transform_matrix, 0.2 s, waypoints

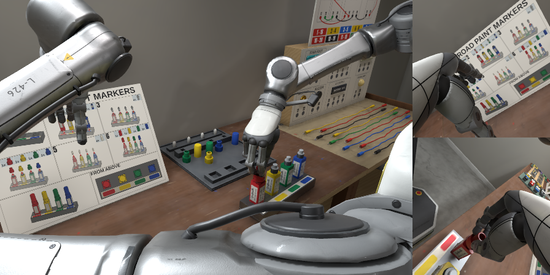R 463 -139 134, 0 -1 -100, -31 95 -1, 9, tips 17 39 134, 25 63 135, 6 64 135, -11 47 60. L 634 227 274, 0 0 -100, -100 0 0, 104, tips 9 10 133, 25 -112 135, 7 -113 135, -11 -113 131. Base. Camera 41 371 530, 70 -56 -44, -61 -79 3
right matrix: -0.951 -0.309 0.001 0.463 -0.309 0.951 -0.009 -0.139 0.002 -0.008 -1.000 0.134; gripper: 0.009; thumb: 0.017 0.039 0.134; index: 0.025 0.063 0.135; middle: 0.006 0.064 0.135; ring: -0.011 0.047 0.060
left matrix: 0.000 -1.000 -0.002 0.634 -1.000 0.000 -0.001 0.227 0.001 0.002 -1.000 0.274; gripper: 0.104; thumb: 0.009 0.010 0.133; index: 0.025 -0.112 0.135; middle: 0.007 -0.113 0.135; ring: -0.011 -0.113 0.131
base: 0.000 0.000 0.000

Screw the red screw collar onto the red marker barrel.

right matrix: -0.988 0.156 0.001 0.463 0.156 0.988 0.004 -0.140 0.000 0.004 -1.000 0.133; gripper: 0.000; thumb: 0.014 0.050 0.130; index: 0.024 0.058 0.133; middle: 0.006 0.059 0.133; ring: -0.011 0.046 0.060
left matrix: 0.000 -1.000 -0.001 0.635 -1.000 0.000 0.000 0.228 0.000 0.001 -1.000 0.274
